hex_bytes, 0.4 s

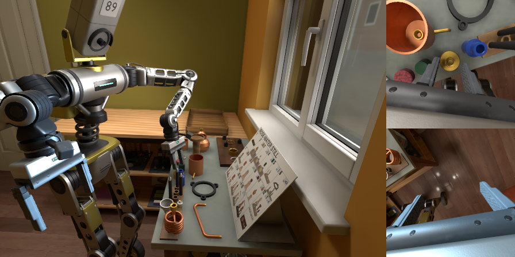R -261 317 368, 19 98 -7, -34 0 -94, 110. L -57 510 867, 22 97 -14, -55 0 -83, 43. Base. Camera 579, 1 36 93, 100 -2 0

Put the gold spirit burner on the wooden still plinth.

8008008008008008000007B780991B8008008009B3800800800
